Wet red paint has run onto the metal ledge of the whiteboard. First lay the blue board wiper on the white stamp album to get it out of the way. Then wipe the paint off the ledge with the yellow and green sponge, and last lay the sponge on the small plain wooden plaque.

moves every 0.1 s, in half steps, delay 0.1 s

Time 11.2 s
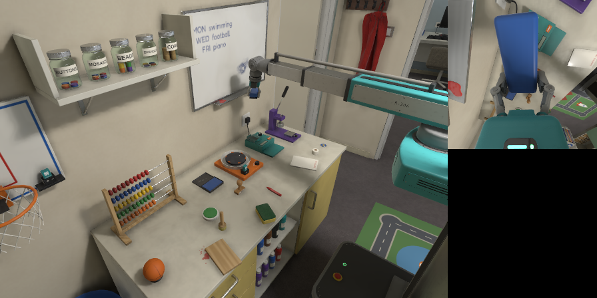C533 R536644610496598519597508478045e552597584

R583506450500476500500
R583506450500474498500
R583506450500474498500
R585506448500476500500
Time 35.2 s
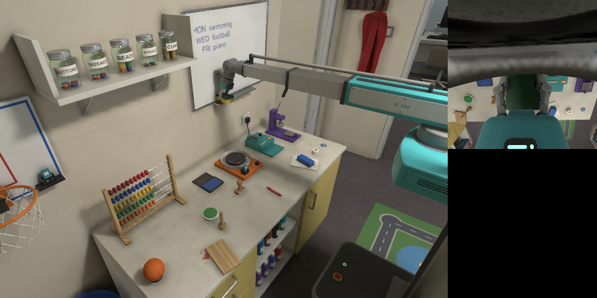C533 R489642605474594523567500574040e521596578

hold
R500506500
R500508500
R500510500
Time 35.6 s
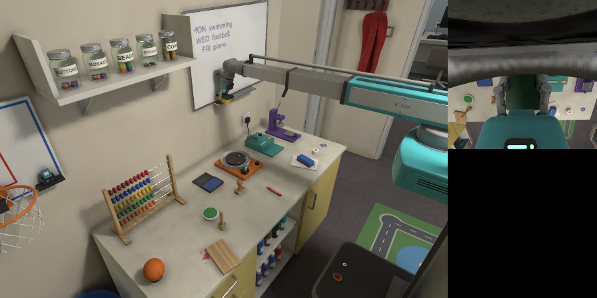C533 R489642605474594523567500574040e521596578

R500512500
R500512500
R500514500500500500497
R500514500
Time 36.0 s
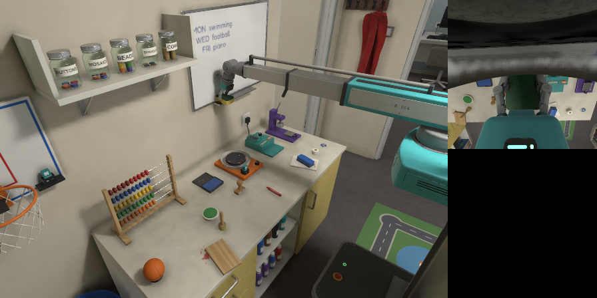C533 R489643605474594523567500574040e521598578

R500514500
R500516500
R500516500
R500516500
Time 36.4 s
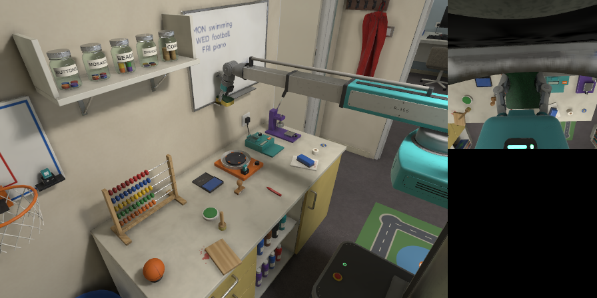C533 R489645605474594523567500574039e521600578

R500516500
R500504500e500498500
hold
hold
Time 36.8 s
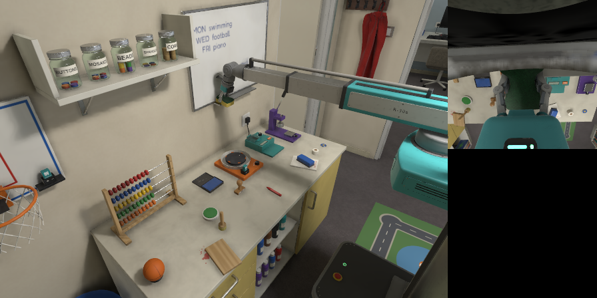C533 R489646605474594523567500574039e521601578

hold
hold
hold
hold
